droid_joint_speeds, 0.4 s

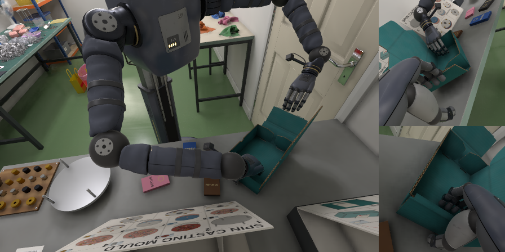R joints 50 35 -73 82 90 -53 -56, 505 -96 17, 1 1 -100, 6 100 1, 57, tips 15 11 125, 21 83 125, 4 83 125, -12 84 122, -27 85 109. L joints 86 60 -121 84 -18 50 71, 484 255 108, 3 -30 -95, -6 95 -31, 51, tips 14 -14 125, 21 -80 126, 4 -80 125, -13 -80 122, -28 -82 109. Torso joints 760. Base. Camera 643 -435 634, -54 45 -71, 70 71 -9

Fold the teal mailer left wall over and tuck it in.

[0.00, 0.00, 0.00, 0.00, 0.00, 0.00, 0.00, 0.37, 0.000, 0.000, 0.000, 0.000, 0.000, 0.000, 0.001, 0.002, 0.000, 0.000, 0.000, 0.000, 0.000, 0.000, 0.000, -0.04, -0.17, 0.05, 0.07, 0.04, -0.13, 0.05, 0.47, 0.000, 0.000, 0.000, 0.000, 0.000, 0.000, 0.000, 0.000, 0.000, 0.000, 0.000, 0.000, 0.000, 0.000, 0.000, 0.000, 0.000, 0.000, 0.000]
